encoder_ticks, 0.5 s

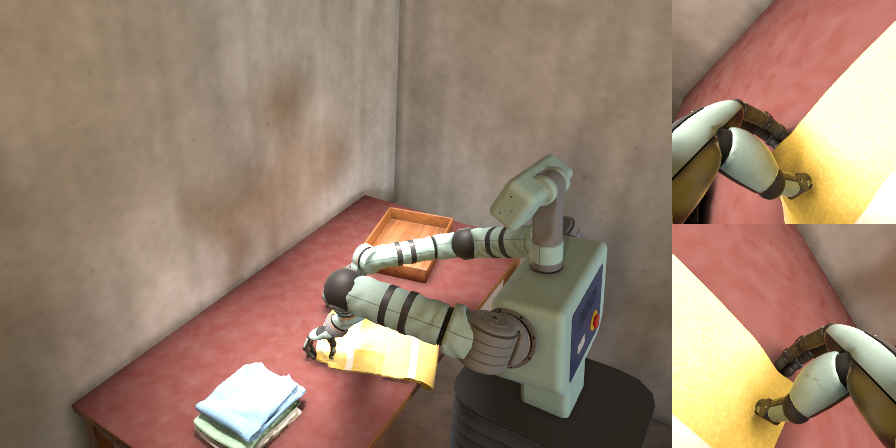R joints 67 27 -57 62 65 -62 43, 646 -75 13, -3 -2 -100, 93 37 -4, 36, tips 12 14 104, 17 62 105, 3 63 105. L joints 104 34 -124 91 -137 59 -76, 560 125 14, -6 -3 -100, -93 -35 6, 34, tips 13 -16 104, 18 -62 105, 3 -63 105. Torso joints 237. Base. Camera -215 1124 1151, 51 -70 -50, -82 -57 -2
2810,2356,1400,2748,2783,1346,2542,36,12,14,104,17,62,105,3,63,105,3227,2435,642,3079,488,2725,1188,34,13,-16,104,18,-62,105,3,-63,105,237,0,0,2048

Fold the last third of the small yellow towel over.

2801,2364,1399,2768,2778,1342,2553,1,14,41,97,18,45,102,3,55,103,3228,2435,641,3089,482,2730,1197,11,14,-34,100,18,-48,102,3,-54,103,237,0,0,2048
